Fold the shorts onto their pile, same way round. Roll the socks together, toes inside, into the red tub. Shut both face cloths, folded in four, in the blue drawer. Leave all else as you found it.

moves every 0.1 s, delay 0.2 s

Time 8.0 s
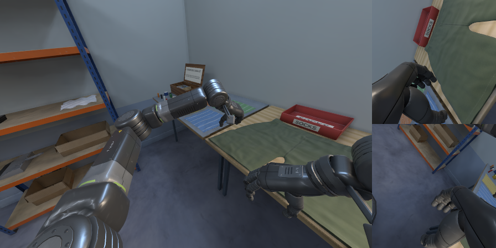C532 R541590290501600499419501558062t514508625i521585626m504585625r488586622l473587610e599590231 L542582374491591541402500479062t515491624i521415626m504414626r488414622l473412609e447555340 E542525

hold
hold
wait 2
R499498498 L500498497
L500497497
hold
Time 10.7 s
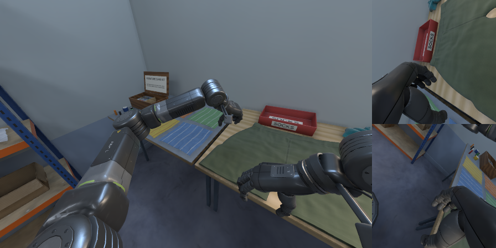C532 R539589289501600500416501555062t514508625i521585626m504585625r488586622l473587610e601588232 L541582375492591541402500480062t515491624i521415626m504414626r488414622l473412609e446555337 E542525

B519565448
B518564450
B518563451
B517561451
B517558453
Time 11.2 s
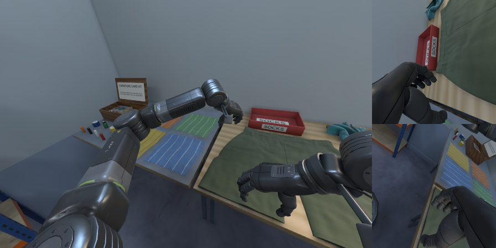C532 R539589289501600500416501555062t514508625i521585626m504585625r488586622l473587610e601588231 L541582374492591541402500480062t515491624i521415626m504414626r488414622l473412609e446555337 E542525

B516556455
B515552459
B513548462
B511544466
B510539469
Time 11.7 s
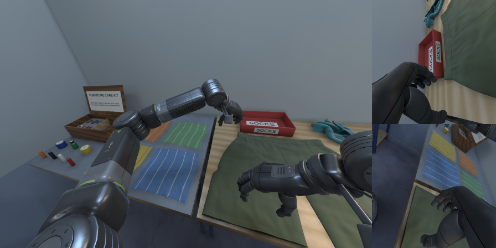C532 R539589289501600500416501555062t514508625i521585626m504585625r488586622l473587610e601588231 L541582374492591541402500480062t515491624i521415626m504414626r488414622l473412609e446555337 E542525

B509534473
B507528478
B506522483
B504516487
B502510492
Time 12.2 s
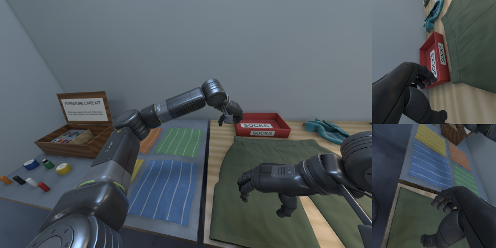C532 R539589289501600500416501555062t514508625i521585626m504585625r488586622l473587610e600588231 L541582374492591541402500480062t515491624i521415626m504414626r488414622l473412609e446554339 E542525

B501504496
hold
hold
R500499499
hold
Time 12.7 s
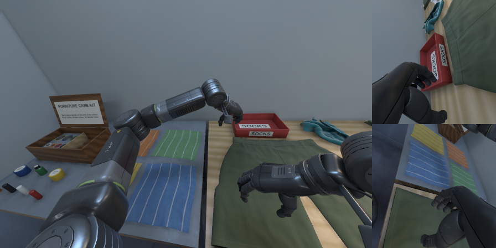C532 R539589289501600500416501555062t514508625i521585626m504585625r488586622l473587610e599588232 L541582374492591541402500480062t515491624i521415626m504414626r488414622l473412609e446554340 E542525

hold
hold
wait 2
E484505
E456515
E423527
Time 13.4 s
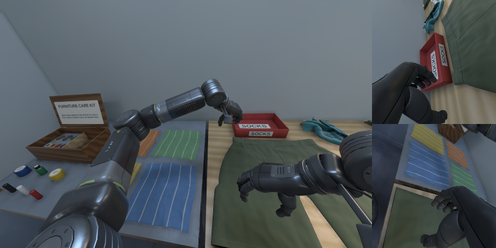C532 R538589289501600500416501555062t514508625i521585626m504585625r488586622l473587610e599588232 L541582374492591541402500480062t515491624i521415626m504414626r488414622l473412609e446555340 E542525

E399536
E392538
E406533
E437522
hold
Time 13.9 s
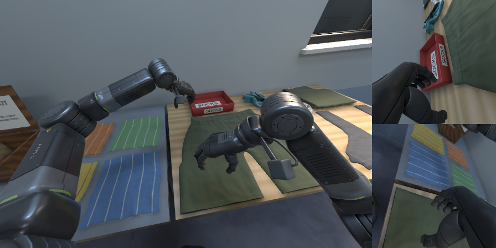C542 R512585300501600500402501520062t514508625i521585626m504585625r488586622l473587610e590584270 L483578380477591535417500444062t515491624i521415626m504414626r488414622l473412609e407551313 E520533

hold
hold
hold
hold
hold
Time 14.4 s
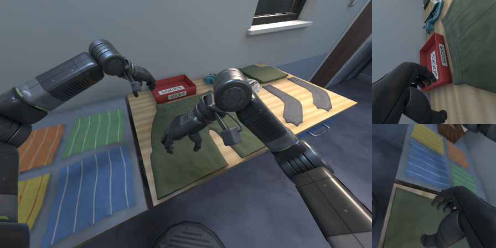C547 R496584302501600500400501498062t514508625i521585626m504585625r488586622l473587610e578583289 L450576374470591529431500428062t515491624i521415626m504414626r488414622l473412609e391549292 E507537

R491508488501495500500e501498501 L509513508499503498500
R482518478502491501500e498501500 L517527517497506496500
R478523474502488501500e492508499 L520535521496508496500
R479522476501488501500 L518531520496508496500
R481520478501489501500 L516529517497508495500
R484519480502489501500 L514527515497508495500
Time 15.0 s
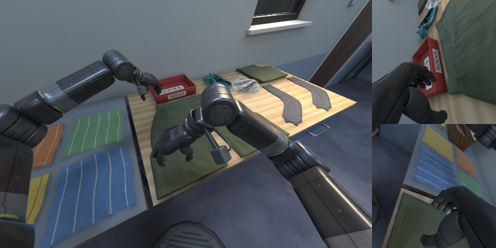C547 R489591294500600502401500485062t514508625i521585626m504585625r488586622l473587610e577584289 L456587380477593528425501434062t515491624i521415626m504414626r488414622l473412609e395553296 E507537

R488518486502489501500 L511523511497508495500
R492517490502489501500 L509520508497508495500
R495516494501493500500 L506518505498505497500
R496515496 L504518503
R497515497 L503515502
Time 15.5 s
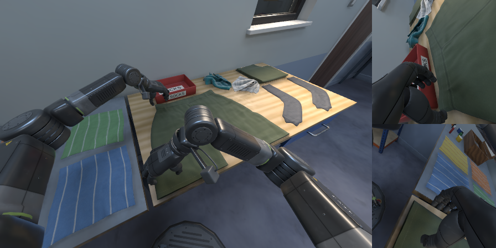C547 R482602287498600505406500466062t514508625i521585626m504585625r488586622l473587610e571591288 L463602387489597524416504445062t515491624i521415626m504414626r488414622l473412609e404562300 E507537

R498514498 L503514502
R499513498 L502513501
R499512498 L502512500
R500511499 L502509500
R500510499 L502507500
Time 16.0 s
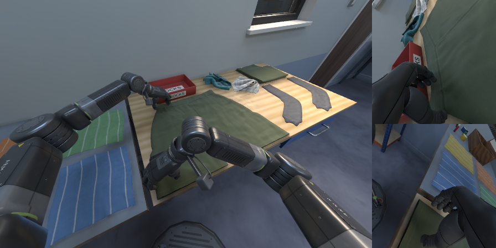C547 R480609286499600505406500466062t514508625i521585626m504585625r488586622l473587610e571594286 L464609388489597523416504445062t515491624i521415626m504414626r488414622l473412609e405565301 E507537

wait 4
R501499499
hold
hold
R501499499
hold
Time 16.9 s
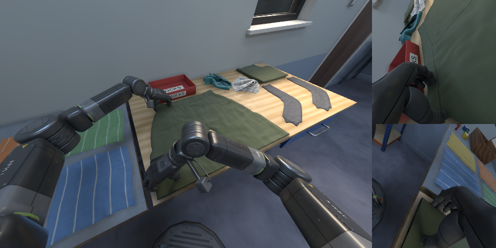C547 R480612286499600505406500466062t514508625i521585626m504585625r488586622l473587610e571596284 L464612389489597524416504445062t515491624i521415626m504414626r488414622l473412609e406566301 E507537

hold
R501501499 L501501499
R501503499 L501503499
hold
L500500499
Rt501500500
Li500499500
L501499499
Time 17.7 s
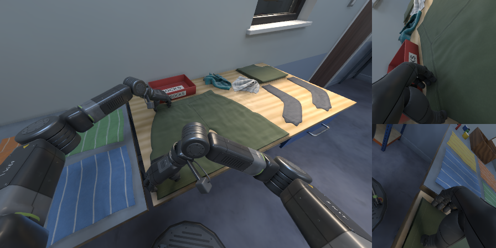C547 R480613286499600505406500466062t514508625i521585626m504585625r488586622l473587610e572596284 L464613389489597524416504445062t515491624i521415626m504414626r488414622l473412609e406567301 E507537

hold
R501500499 L501500499
R501501499 L501501499
R501502499 L501502499
Rt501502500i500498500m500498500r500497500l500501499 Lt500498500i501502500m500503500r500503500l500502500
Rt501505500r500494500l500496499 Lt501493500i500503500m500502499r500506500l500506500
Rt501515499i500493500m500496500r500494500l500495499 Lt501485499i500507500m500504499
Rt502525497i500488499m500494499 Lt502480498i500510499m500504499r500504500l499504500
R500502499500500501500t503529495i500485498m500492499r500496500l500497499 L500502499t502480497i500512499m500506499r500503500l499503500
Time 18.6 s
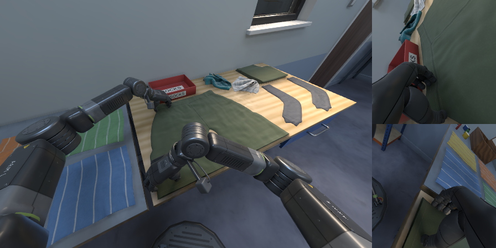C547 R480613286499600505406501466060t514509624i521584626m504584625r488582622l473584610e572597284 L464613389489596524416504445059t514489624i521415625m504416625r488418622l473416610e406567301 E507537

R500502499t503523495i500487498m500490499r500493500l500494500 Lt501486498i500511499m500507500r500506500l500505500
Rt502510498m500492499r500491500l500491500 Lt500495500m500506500r500507500l500507500
Rt500499501i500496500m500494500r500490500l500491500 Lt499501501m500505500r500507500l500507500
Rt500496502r500493500l500493500 Lt499504501r500505500l500505500
Rt500493502i500502501m500500501r500499500l500499500 Lt499506501i501502500m500500501r500501500l500501500
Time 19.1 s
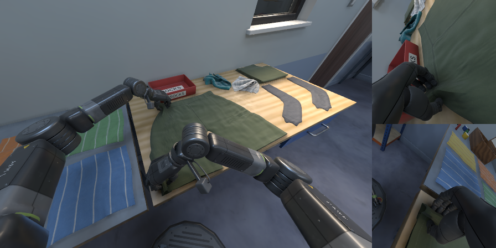C547 R480614286498600505406500466019t516536621i521568624m504572624r488573622l473574609e572597284 L464613389490596524416505445029t516468622i520425625m504425625r488426622l472424609e406567301 E507537

Rt500486503i500507501m500504501r500506500l500506500 Lt499510502i501499501m500497501r500496500l500496500
Rt499482503i500510501m500507501r500509500l500510500 Lt500512502i501497501m500496501r500493500l500493500
Rt500483503i500509501r500508500 Lt500511501i500497501
Rt500484501 Lt501509500i500497500
Rt500486501 Lt501507500i500497500
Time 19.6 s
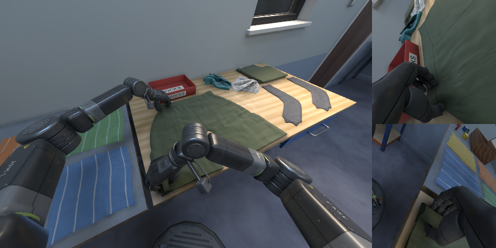C547 R480613286498600505406500466038t515523624i521576625m504576625r488576622l473579609e572597284 L464613389489596524416505445042t514481625i521424625m504423626r488423622l472421610e406567301 E507537

Rt501488500
Rt501497501i500497500m500498500r500498500l500498500 Lt501500500i500499500m500501500r500503500l500501500
Rt501506500m500499500r500494500l500494500 Lt501492499i500503500m500502499r500507500l500506500
Rt501503500i500498500m500498500r500498500l500498500 Lt502484498i500507499m500504499
Rt501505500i500497500m500498500r500496500l500497500 Lt502477496i500511499m500506499
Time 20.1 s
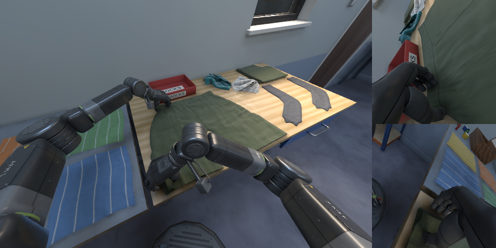C547 R480613286498600505406500466047t514514624i521577626m504576625r488577622l473579609e572597284 L464613389489596524416504445047t514485624i521423625m504423626r488423622l472421609e406567301 E507537

Rt501513498i500494499m500496499r500496500l500496500 Lt502477495i500513498m500507499r500502500l500503500
Rt500505500i500498500m500497500r500499500l500499500 Lt501482495i500513498m500507499r500503500l500504500
Rt501508499i500496499r500496500l500496500 Lt500493499i500509499r500505500l500506500
Rt501509499i500494499m500496500r500495500l500495500 Lt499503502i500504500m500503500r500506500l500506500
Rt502512498i500492499m500496499 Lt499506502r500505500l500505500
